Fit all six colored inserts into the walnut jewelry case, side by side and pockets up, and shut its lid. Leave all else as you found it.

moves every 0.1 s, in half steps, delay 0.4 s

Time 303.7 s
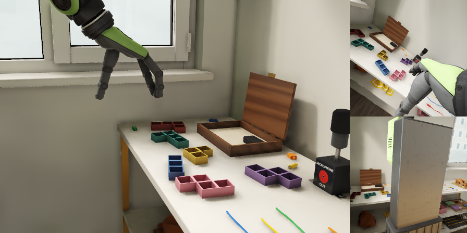C515 R475538437500600500593500537096t515488623i521606624m504606625r487607622e454428387

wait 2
Ri501500500r500489501
Ri502500500m501500500r500458494
Rm502500500r502436467
Rm502500500r503449447
Ri501500500r502477457
Rr501496479
Rr500499493
Rt500501500i500499500m500499500r500500495
R504500495501506498500t500509501i500488501m500491500r500501496
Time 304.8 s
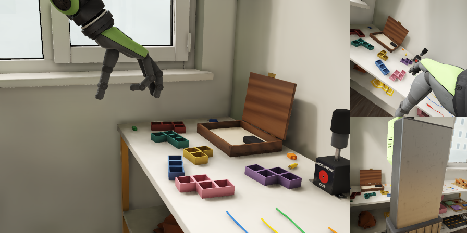C515 R475538437500600500593500537096t515488623i523606624m506606625r490540581e454428387

R511500484504514495500t500511501i500485501m500488500
R516498473507522492500t500515501i500487500m500488500
R518498466507530490500t500512500i500489500m500488500
R519498462508534488500t500513500i500488500m500488500
R518498459506534487500t500513500i500487500m500488500
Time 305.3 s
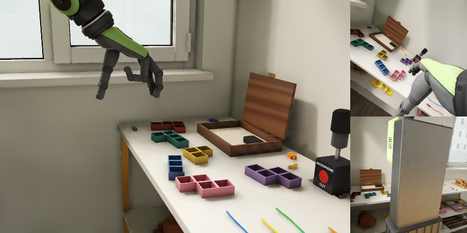C515 R476538436501600501594499535092t515493624i524598625m506601625r490540567e454429386

R517498457506534487500t500513500i500488500m500488500
R513498454505534489500t500511500i500488500m500488500
R509498453506534487500t500509500i500488500m500488500
R506498452505534489500t500509500i500488500m500488500
R502500451505534489500t500510500i500495500m500488500
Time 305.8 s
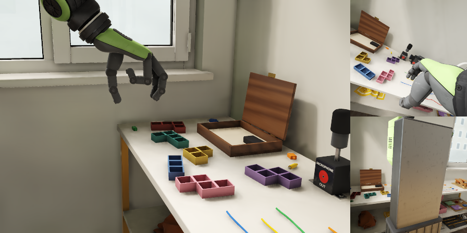C515 R481537426512599505599488507052t515513624i524578625m506582625r490540566e448435376

R500500448505534489500t500509500i500496500m500495500
R499500448503534488500t500504500m500496500
R495500446503534488500t500499500i500499500
R490500447503534488500t501508497i499495498m500494498r500500498
R486500446503534488500t500501500i500499500m500499500r500500499
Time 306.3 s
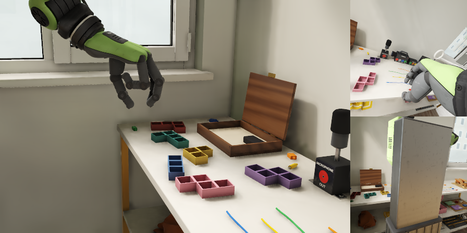C515 R484537413524597505594478474020t515528625i524563626m506563626r490540566e440443366

R483500445503534488500t501508498i500496499m500497498r500500499
R480502446501536488500t501513496i499494498m500495497r500500497
R476502445501534488500t499499501i500502501m500502501r500500501
R474502447501534490500t499494502
R467502447501536490500
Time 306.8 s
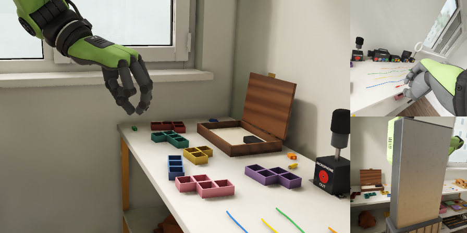C515 R482537398535594499578470446010t516534624i523559625m506559625r490540565e431451359

R462502445499536489500
R459502448499534489500
R458502450499534489500
R456502452496536491500
R451502453496536491500
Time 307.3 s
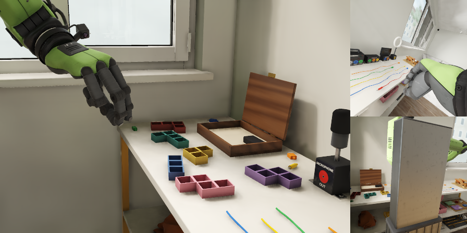C515 R475537384543590488553464423012t515534624i523561626m506561626r490540566e423459354

R452502459496532491500
R457500469496526493500
R472500481497518497500
R488500492
hold
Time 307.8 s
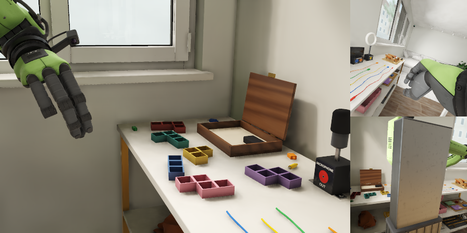C515 R463538370544585472523459412013t515533624i523561626m506561626r490540566e412467351

R500500500500500500500
hold
R500494500
R500480500e502480501
R500464500e502466501
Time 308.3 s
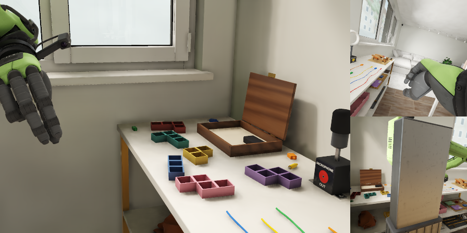C515 R458538366543584466512457410013t515533624i523561626m506561626r490540566e409469350

R500458500e502458501
R500464500e500464500
R500480500e500478500
hold
hold
hold
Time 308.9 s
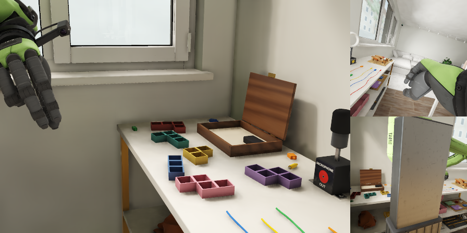C515 R458531366543584466512457410013t515533624i523561626m506561626r490540566e409461350

hold
B500500498
B500500487
B500500469
B500500453
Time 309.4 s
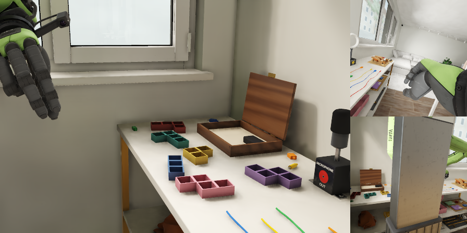C515 R458529366543584466512458410013t515533624i523561626m506561626r490540566e409461350

R497500497 B500500446
B500500451
B500500465
B501500484
R503498503 B508500498
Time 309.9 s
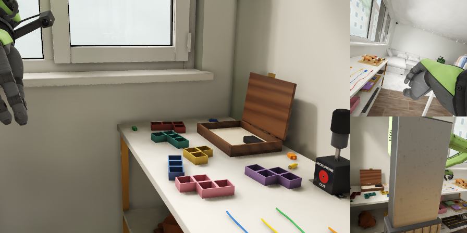C515 R445529354539584461501457410013t515533624i523561626m506561626r490540566e395461345

B520500503
B534500502
B546500501
B555500501
B561500501
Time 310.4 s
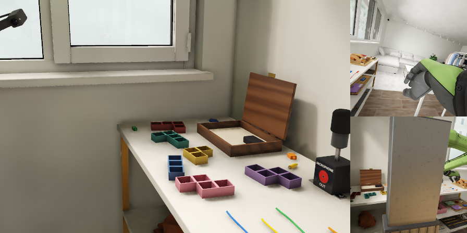C515 R441529349537583459495457410013t515533624i523561626m506561626r490540566e391460343

B562500501
B559500500
B552500500
B542500500
B529500501
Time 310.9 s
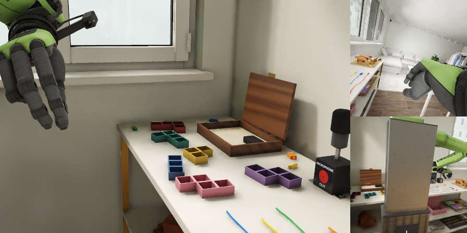C515 R471529355536584459496457410013t515533624i523561626m506561626r490540566e420460349

R494498500 B515500500
B504500502
B499500508
B499500517
B500500525
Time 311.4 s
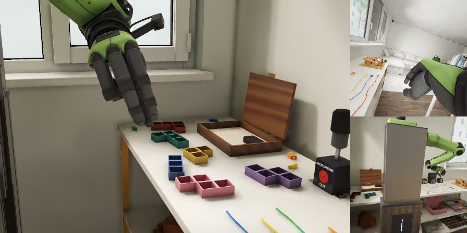C515 R491529360536584459496457410013t515533624i523561626m506561626r490540566e439461353

B500500533
B500500541
R499498502 B500500548
B500500554
B500500560
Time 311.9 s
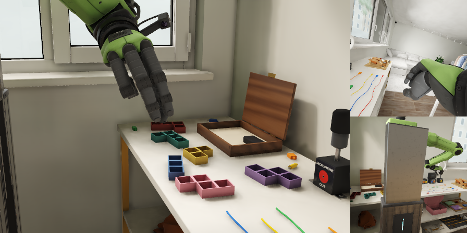C515 R498529366539584462502457410013t515533624i523561626m506561626r490540566e447461356

R504500501 B500500566
B500500571
B500500575
B500500578
B500500581
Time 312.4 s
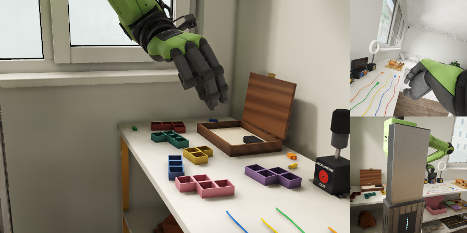C515 R519529388546584471521458412013t515533624i523561626m506561626r490540566e471461367

B500500583
R499500502 B500500584
B500500584
B500500584
B500500583
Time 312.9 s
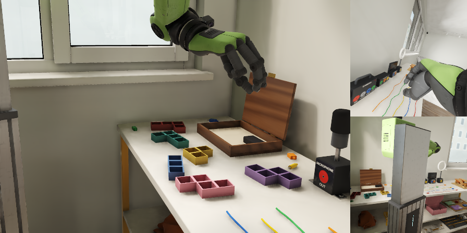C515 R539529424553584485546458422013t515533624i523561626m506561626r490540566e499461391

B500500580
B500500576
B500500572
B500500568
B500500563
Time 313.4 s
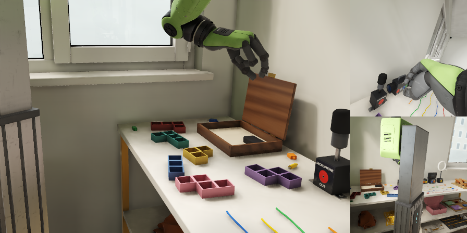C515 R548529468555584502567458440013t515533624i523561626m506561626r490540566e520461423

B500500557
B500500550
B500500543
R499500498 B500500536
B500500528
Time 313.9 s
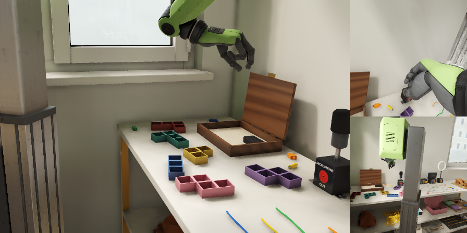C515 R545529503552584515580458458013t515533624i523561626m506561626r490540566e529461453

B500500520
B500500512
R501500498
hold
hold
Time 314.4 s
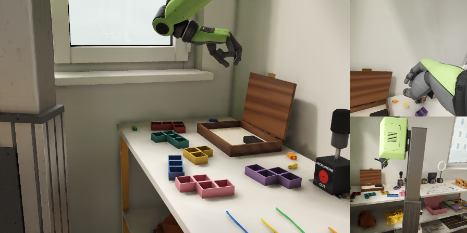C515 R540529520550584522585458468013t515533624i523561626m506561626r490540566e531461469

hold
hold
R507516490503508503500
R514534479507518506500
R515554469509526511500
R511570463508528515500
